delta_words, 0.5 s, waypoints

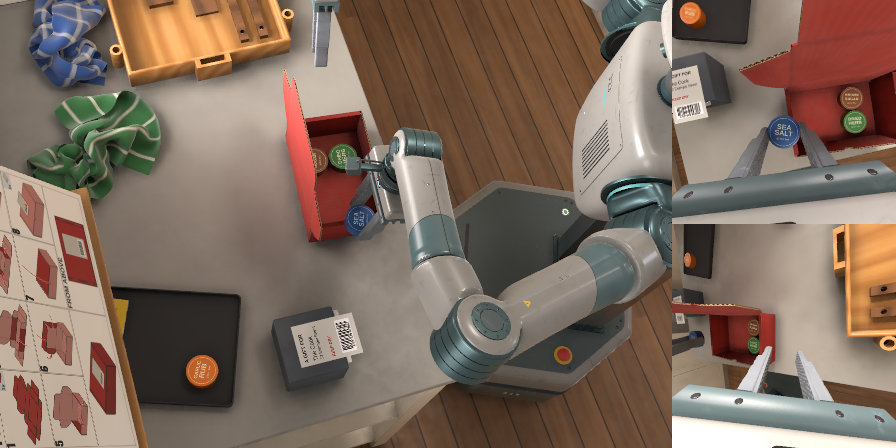R 133 1480 972, 3 88 -47, -6 47 88, 44. L 216 1499 633, -20 98 -5, -21 1 98, 56. Base. Camera 1616, 10 92 38, 99 -11 0

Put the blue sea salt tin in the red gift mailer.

R away 1 L left 1 down 12 away 84 tipaway 0 close 14 B500500500
